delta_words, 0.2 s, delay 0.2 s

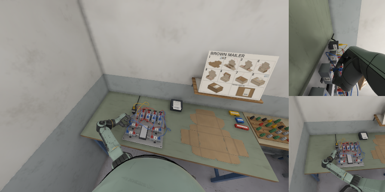R -126 843 479, 76 65 -5, 24 -20 95, 0, tips 20 41 129, 25 66 131, 8 53 77, -13 51 68. Base. Head 7 46. Camera 915, 0 72 70, 100 0 0

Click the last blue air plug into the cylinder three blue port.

R left 2 down 4 away 1 tipaway 0 open 1t506527484i506476483m500501499r500500500 B500500500
